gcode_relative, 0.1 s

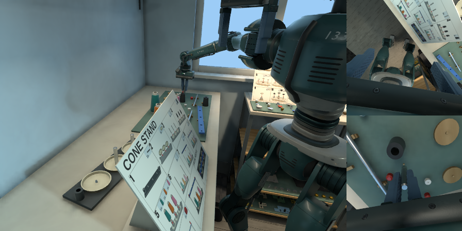R 67 -755 903, -2 -1 -100, 68 -74 0, 12. L 352 -9 1257, 0 0 -100, 0 -100 0, 110. Base. Camera 689 350 1295, -40 -81 -42, -90 43 3

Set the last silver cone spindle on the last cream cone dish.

T1 G91 G1 X11.0 Y0.5 Z17.0 A-0.2 B-0.1 C1.6 S0.0
